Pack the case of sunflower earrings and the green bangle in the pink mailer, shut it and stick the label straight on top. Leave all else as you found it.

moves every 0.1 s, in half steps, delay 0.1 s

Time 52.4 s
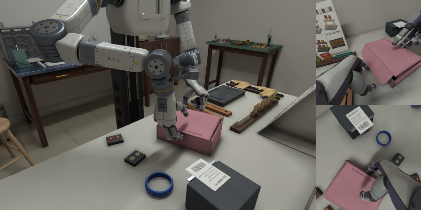C526 R519585393551572548468567433061t515509624i524585626m506584625r490541566l479539560e422521406 L534594431473591470424499565031t515485624i515421625m506457574r490460566l479460559e550564542

Rm500501500 L490522483
L485506474
L483490471
L484480472
L489472481
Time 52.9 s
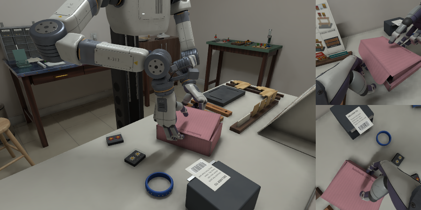C526 R519585392551572548468567433061t515509624i524585626m506585625r490541566l479539560e422520406 L531597425473591469424499565031t515485624i515421625m506457574r490460566l479460559e547563538

Rm500499500 L494468490
R501502502 L498464497i501501500
L499464498
L499478498
L499492498
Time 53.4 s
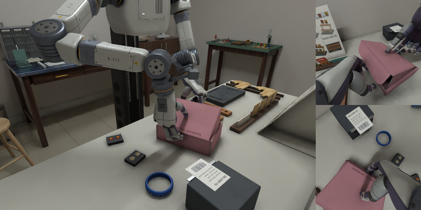C526 R519585392551572548468567433061t515508624i524585626m506585625r490541566l479539560e422521406 L530589423473591469424499565030t515485624i515422625m506457574r490460566l479460559e546563534

Rm501499500
hold
hold
R503504505490500503500 L502494499
R505506509482500508500t500501501 L502488499i500499500
R504508511482500508500m499500500 L499486494e508496491
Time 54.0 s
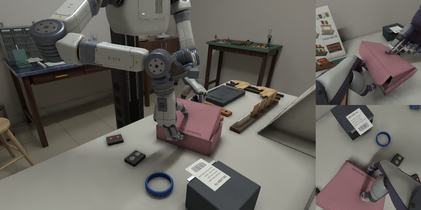C526 R519585392550574545468564431062t515507624i524585626m507584625r490541566l479539560e422520406 L530588423473591470424499565030t515485624i515422625m506457574r490460566l479460559e546563533

R504508507490500506500 L495488487i501499500
L492494482
L489500481
hold
Rt500502499 L497500495
